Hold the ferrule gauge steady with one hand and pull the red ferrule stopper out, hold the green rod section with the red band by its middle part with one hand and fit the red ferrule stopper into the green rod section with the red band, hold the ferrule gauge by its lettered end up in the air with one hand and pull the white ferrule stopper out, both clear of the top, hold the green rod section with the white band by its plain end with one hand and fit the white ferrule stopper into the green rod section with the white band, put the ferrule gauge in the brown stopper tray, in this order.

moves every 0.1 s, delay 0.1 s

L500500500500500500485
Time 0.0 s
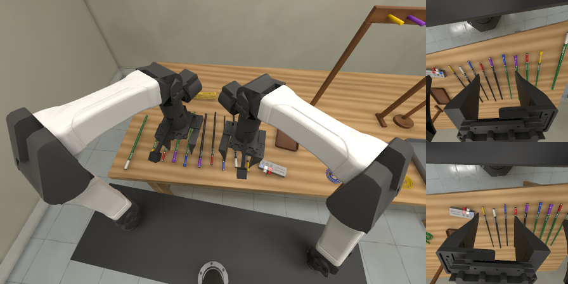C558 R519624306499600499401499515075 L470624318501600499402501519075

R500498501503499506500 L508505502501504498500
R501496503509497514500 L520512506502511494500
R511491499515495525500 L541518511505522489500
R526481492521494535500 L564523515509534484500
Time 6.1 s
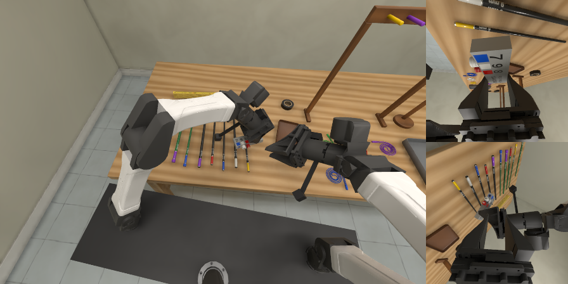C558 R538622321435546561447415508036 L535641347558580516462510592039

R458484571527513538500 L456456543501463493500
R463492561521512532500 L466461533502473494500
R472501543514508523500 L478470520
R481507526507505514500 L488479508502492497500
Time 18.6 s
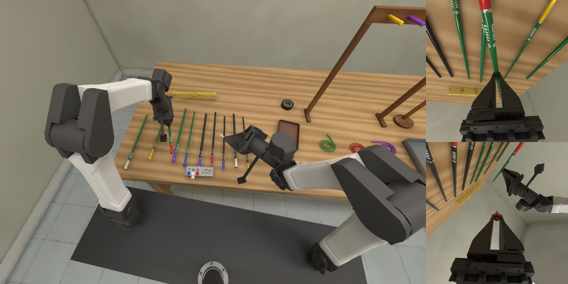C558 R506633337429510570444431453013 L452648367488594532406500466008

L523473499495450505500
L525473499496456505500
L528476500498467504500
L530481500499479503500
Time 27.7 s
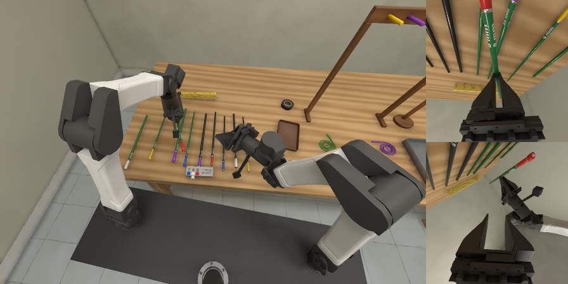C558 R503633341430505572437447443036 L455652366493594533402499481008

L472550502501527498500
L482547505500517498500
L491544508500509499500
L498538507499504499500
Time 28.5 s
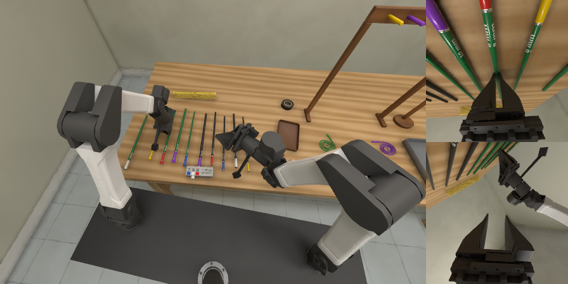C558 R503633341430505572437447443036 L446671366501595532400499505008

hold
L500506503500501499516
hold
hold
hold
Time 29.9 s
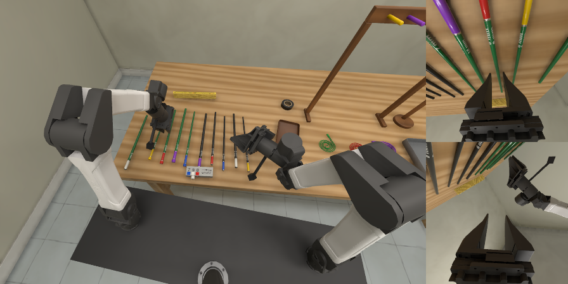C558 R523636341430506571438447443036 L447659360503595531401498517026

R533494498504499499500 L538494443487547506500
R517493497504499500500 L539497440486549507500
R506492496 L538494442487549507500
R502492496 L541487450490549506500
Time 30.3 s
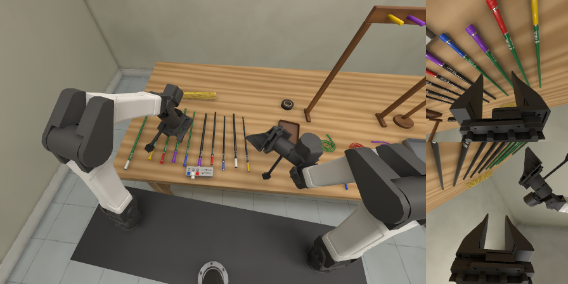C558 R532637342431506572437447444036 L460659347508598519417496556060

L543484455492549505500
R501492497504499499500 L542488454490548506500
R501493497 L541492454489548506500
L541493456489548506500
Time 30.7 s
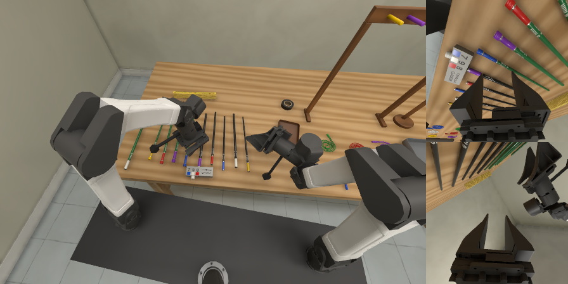C558 R531636342430506572437447443036 L472657334508599507449498586060

L540496456488547506500
L538499456488544507500
L534500460490539506500
L528499469493530504500
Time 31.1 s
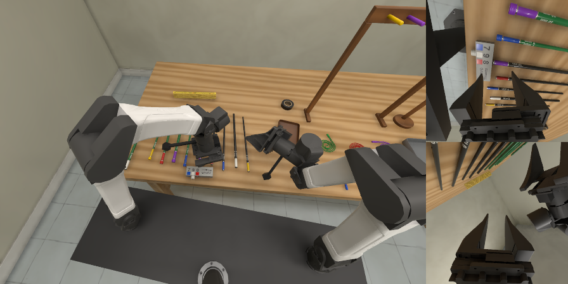C558 R531636342430506572437447443036 L484656322503600497489503599060

L520499479
L512500489
hold
L503501498498503501500
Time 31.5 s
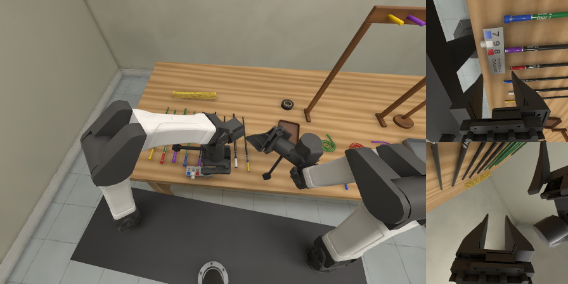C558 R531636342430506572437447443036 L489655317501600494504506600060

hold
L503502500
L504508500500501500500
L504517501501500500500
L505526502502499499500
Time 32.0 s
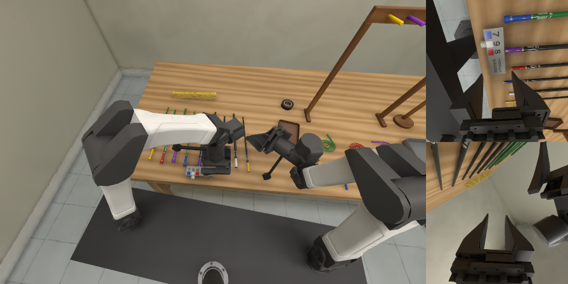C558 R532636342430506572437447443036 L489655317501600494504506600060

L506534503
L504539501502499500500
L502539499501499501500
L500533498501499502500
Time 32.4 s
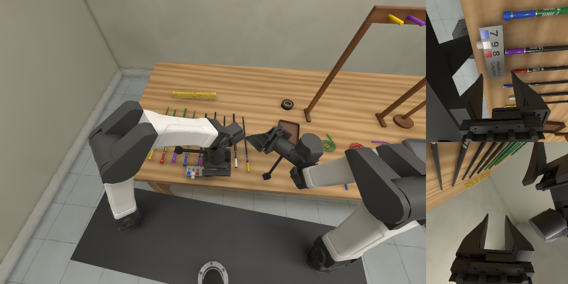C558 R532636342430506572437447443036 L490662318502600495504505600060

L498526496500499503500
hold
L498513497
hold
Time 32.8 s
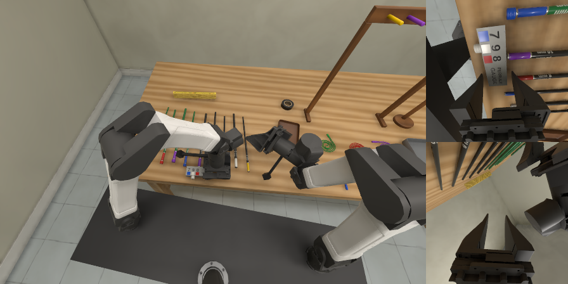C558 R532636342430506572437447443036 L490668317501600494503506600060

hold
L497508497500500502460
L496508497500500502460
L496508497500500502460
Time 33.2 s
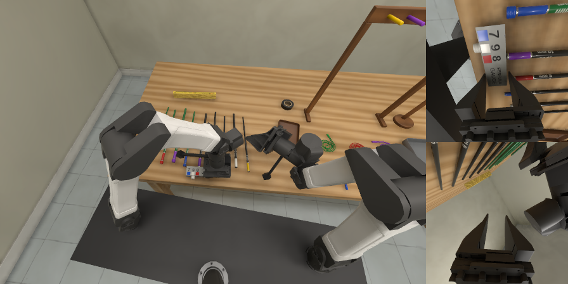C558 R532636342430506572437447443036 L490668318501600495503505600040

L496508497500500502490
L496508497500500502490
L496508497500500502490
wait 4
L495489499
L495471501500499502500
L497455505499493500500
L503441512499486496500
R501493498503500500500 L511439530501474490500
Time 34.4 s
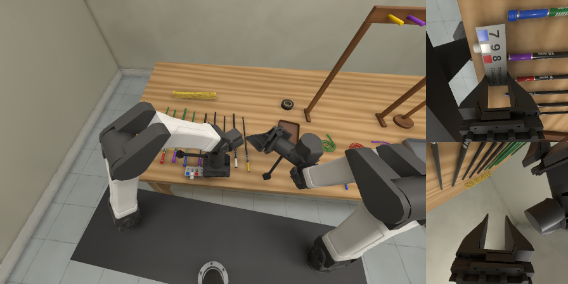C558 R532636342430506572437447443036 L489665317498600493502507600039

R500495499500501502500 L513445546502463487500
R493498504492504507500 L510452557502456486500
R483502509483506513500 L508455563502452485500
R465501513473507521500 L508456564502451485500
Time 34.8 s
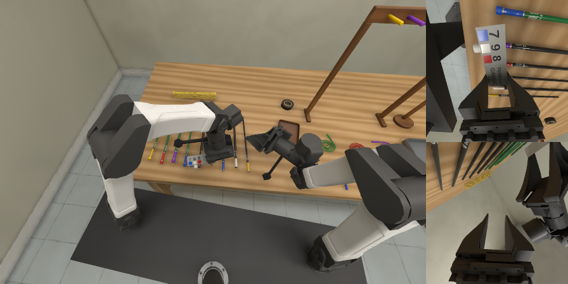C558 R531636341430506572437446444036 L493652329511599497479505598039

R445500515466507527500 L510459564501452484500
R431500513464505529500 L509463562500454485500
R428503508465503527500 L508467559500457485500
R441506504471501520500 L508472549500464488500
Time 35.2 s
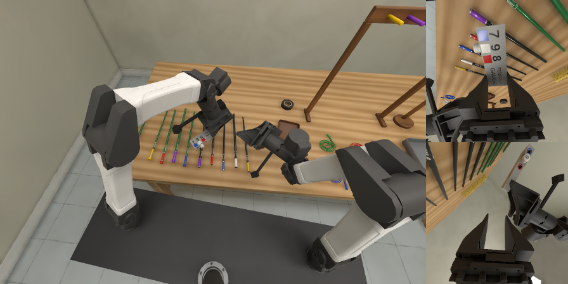C558 R516634344430507571451423459036 L495637352526595514437506578039

R458508502480500513500 L511477536500473490500
R477508503487500507500 L517485517499485493500
R489507503493501502500 L522493501499495496500
R496507503 L520500492498500499500
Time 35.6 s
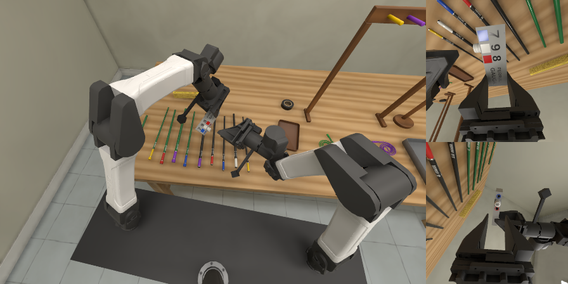C558 R503634343427510567462412472036 L498629364532592524421511561039

L517503489
L514503491498502500500
hold
L504500500
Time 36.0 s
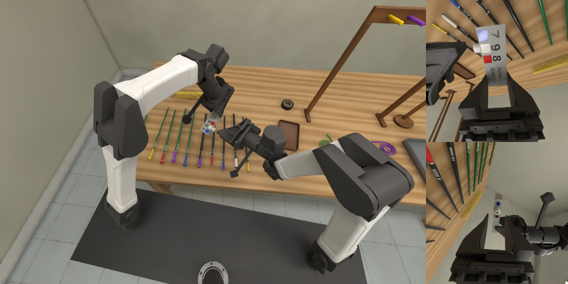C558 R502634343427511568462412473036 L502630361532592523423512562039

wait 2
R497501500501498499500 L506497498500501499500
R496498497505496497500 L509495495501502499500
R497498497507496496500 L513494491501504499500
R497499498507496495500 L516494489501505499500
L517494488501505499500
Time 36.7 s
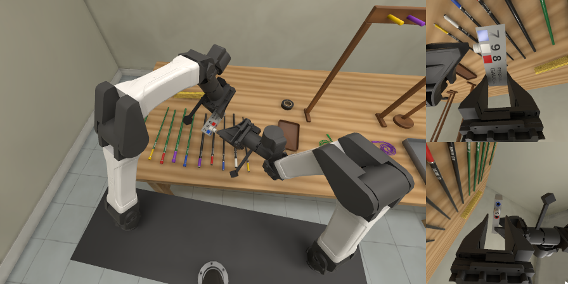C558 R502634343427510567461412471036 L503630360533592523423512563039

R497498498504497498500 L516494489501505499500
L513494492
L511494494501503499500
hold
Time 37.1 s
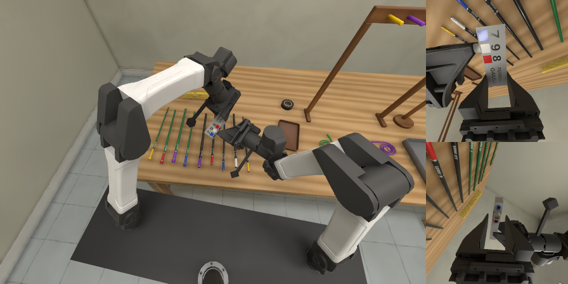C558 R502635343426510567459414468036 L506630357534592521426512566039

hold
hold
hold
R498497499502499500464
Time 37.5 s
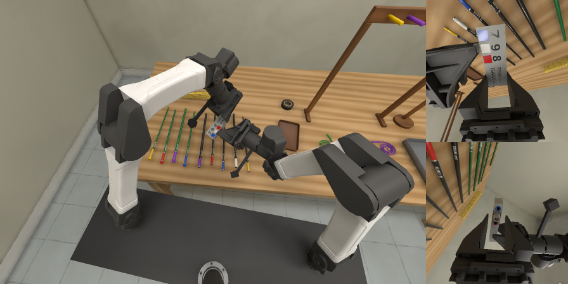C558 R502635343426510567460414468036 L507630356534592521427512567039

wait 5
R499501496501498499500 L492496512505500503500
R501505493500497498500 L479497523509499508500
R504509488501495495500 L466497535513498513500
R508513482502494491500 L458497542516498516500
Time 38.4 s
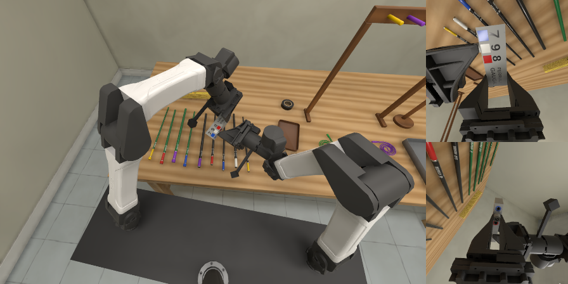C558 R502635343426510567459414468014 L507630357533592521426511567039

R510514479505494487500 L456497543517498517500
R512514477508494484500 L456496542
R514515476509494483500
R515513477510494483500 L463496538
